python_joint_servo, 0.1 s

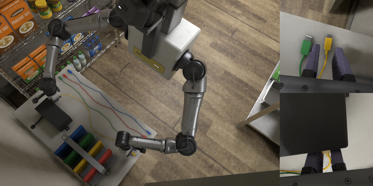R joints 57 55 -79 89 -113 68 -144, 528 -370 58, 11 0 -99, 1 -100 0, 17. L joints 46 33 -72 98 45 -106 154, 462 212 41, -4 36 -93, 99 10 0, 26. Torso joints 453. Base. Camera 629 299 1267, -37 -21 -91, -63 78 7
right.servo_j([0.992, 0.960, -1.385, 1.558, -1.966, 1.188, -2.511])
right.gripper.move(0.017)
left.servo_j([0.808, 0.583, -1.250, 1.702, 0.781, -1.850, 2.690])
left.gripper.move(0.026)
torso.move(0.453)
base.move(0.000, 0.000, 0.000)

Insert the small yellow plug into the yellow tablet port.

right.servo_j([0.998, 0.945, -1.380, 1.533, -1.972, 1.177, -2.518])
right.gripper.move(0.000)
left.servo_j([0.792, 0.581, -1.251, 1.653, 0.758, -1.801, 2.669])
